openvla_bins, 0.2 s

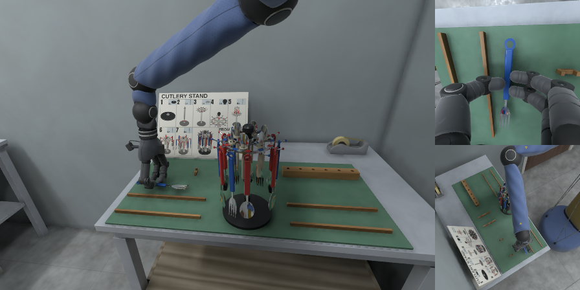R -224 139 803, 2 93 35, 22 -35 91, 6, tips 0 -15 158, 15 13 159, -15 13 160. Base. Camera 504, -5 -89 -44

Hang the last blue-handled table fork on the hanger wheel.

128 117 122 128 128 128 0 128 129 127 128 128 128 128 127 128 128 128 128
